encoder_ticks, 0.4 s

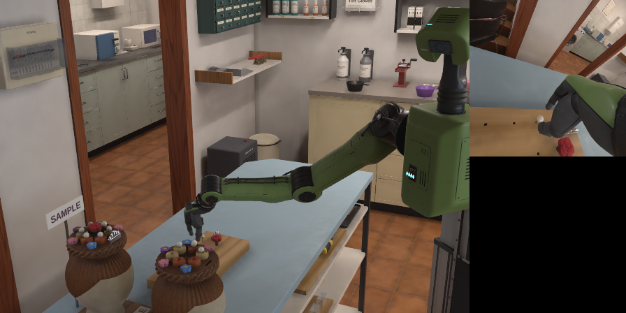R joints 29 38 58 -75 64, 523 -587 880, 0 0 -100, 18 -98 0, 16, tips 15 25 124, 15 70 125, 6 43 74, -10 40 66. Torso joints 762. Base. Camera 979 1012 1734, -33 -88 -33, -93 36 -3
2377,2483,2714,1191,2777,16,15,25,124,15,70,125,6,43,74,-10,40,66,762,0,0,2048

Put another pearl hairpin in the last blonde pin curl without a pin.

2372,2474,2673,1251,2759,8,15,32,124,15,63,125,6,44,74,-10,40,65,762,0,0,2048
